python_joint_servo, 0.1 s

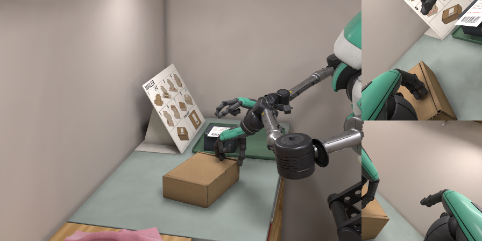R joints 57 92 -65 138 -27 -25 108, 511 -203 154, 65 28 -71, 65 27 71, 96, tips 15 -12 123, 23 101 126, 7 107 125, -10 40 66, -22 39 60. L joints 89 30 -84 114 41 -74 66, 504 -43 84, 9 -4 -100, -92 37 -10, 49, tips 13 -8 126, 25 -72 124, 7 -72 124, -10 -40 63, -21 -39 57. Torso joints 178. Base. Camera 456 1573 736, 12 -94 -31, -99 -13 -1
right.servo_j([1.001, 1.613, -1.141, 2.408, -0.467, -0.437, 1.884])
right.gripper.move(0.096)
right.move_thumb(0.015, -0.012, 0.123)
right.move_index(0.023, 0.101, 0.126)
right.move_middle(0.007, 0.107, 0.125)
right.move_ring(-0.010, 0.040, 0.066)
right.move_little(-0.022, 0.039, 0.060)
left.servo_j([1.556, 0.516, -1.474, 1.995, 0.720, -1.298, 1.155])
left.gripper.move(0.049)
left.move_thumb(0.013, -0.008, 0.126)
left.move_index(0.025, -0.072, 0.124)
left.move_middle(0.007, -0.072, 0.124)
left.move_ring(-0.010, -0.040, 0.063)
left.move_little(-0.021, -0.039, 0.057)
torso.move(0.178)
base.move(0.000, 0.000, 0.000)

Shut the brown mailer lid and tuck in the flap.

right.servo_j([1.001, 1.610, -1.140, 2.405, -0.462, -0.435, 1.878])
right.move_thumb(0.015, -0.012, 0.124)
right.move_index(0.024, 0.105, 0.124)
right.move_little(-0.021, 0.039, 0.060)
left.servo_j([1.554, 0.514, -1.477, 1.989, 0.723, -1.295, 1.152])
left.gripper.move(0.048)
left.move_thumb(0.013, -0.008, 0.125)
left.move_index(0.020, -0.071, 0.126)
left.move_middle(0.006, -0.072, 0.126)
